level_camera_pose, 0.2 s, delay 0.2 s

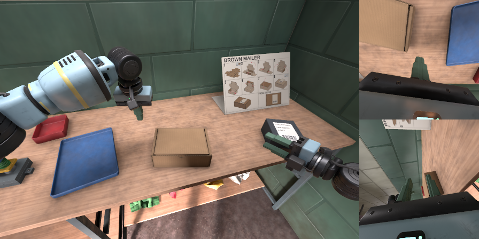R 305 392 351, -60 17 79, 18 98 -7, 36. L -147 353 438, 0 99 14, -100 0 -2, 0. Base. Head 0 40. Camera 526, 0 64 77, 100 0 0
R576598338440517579518598493036 L463588359500599514400500498000 B500500500 E500500

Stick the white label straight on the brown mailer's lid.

R592599338459522589509598481036
